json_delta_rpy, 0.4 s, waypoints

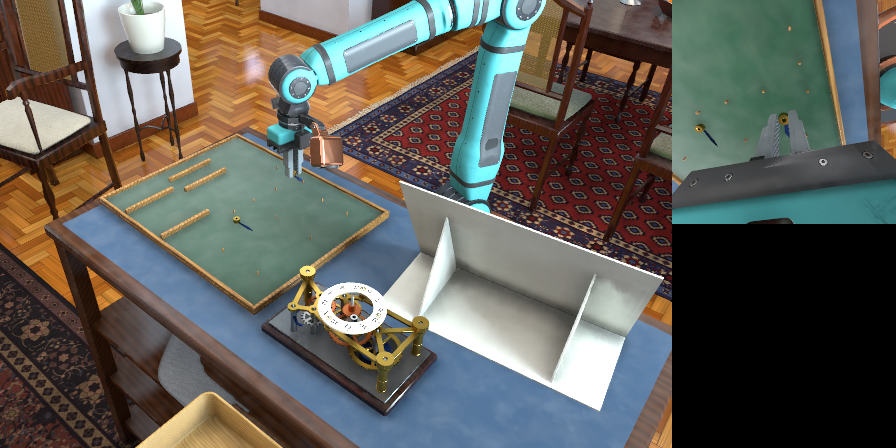R 493 -266 73, 0 0 -100, -97 24 0, 14. Base. Camera 1415 454 820, -66 -43 -61, -56 83 3

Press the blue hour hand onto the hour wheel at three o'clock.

{"arm": {"position": {"x": 42.8, "y": 46.1, "z": 33.4}, "rotation": {"roll": 0.4, "pitch": 0.2, "yaw": -28.3}, "grip": 0.00}, "base": {"forward": 0.0, "left": 0.2, "turn_left": 0.0}}
